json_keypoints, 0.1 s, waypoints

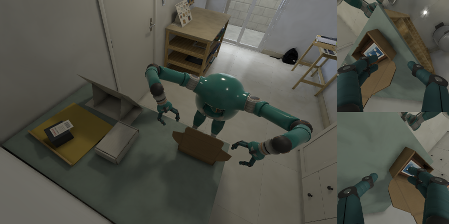R 513 -204 1023, -2 42 -91, -63 70 33, 66, tips 0 -42 146, 12 41 147, -12 41 147. L 536 218 1026, -4 -42 -91, 64 69 -34, 65, tips 0 42 145, 12 -40 146, -12 -40 146. Base. Camera 1077 12 1794, -61 -25 -75, -46 88 7
{"right": {"points": [516.2, -254.1, 1132.1, 540.7, -234.2, 1008.6, 486.1, -174.2, 1037.4], "thumb": [0.0, -42.5, 145.6], "index": [11.5, 40.5, 146.6], "middle": [-11.5, 40.9, 146.6]}, "left": {"points": [540.4, 268.2, 1135.3, 562.9, 247.7, 1011.7, 509.0, 189.0, 1040.8], "thumb": [0.0, 41.7, 145.3], "index": [11.5, -40.2, 146.2], "middle": [-11.5, -40.5, 146.4]}, "base": [0.0, 0.0, 0.000]}

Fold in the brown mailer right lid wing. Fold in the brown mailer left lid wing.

{"right": {"points": [552.3, -235.2, 1132.3, 576.0, -215.9, 1008.5, 521.7, -155.6, 1037.5], "thumb": [0.0, -42.2, 145.6], "index": [11.5, 40.3, 146.5], "middle": [-11.5, 40.7, 146.9]}, "left": {"points": [563.3, 246.2, 1135.3, 586.1, 225.7, 1011.7, 531.2, 167.0, 1040.8], "thumb": [0.0, 42.0, 145.3], "index": [11.5, -40.5, 146.3], "middle": [-11.5, -40.8, 146.4]}, "base": [0.2, 0.4, 0.000]}
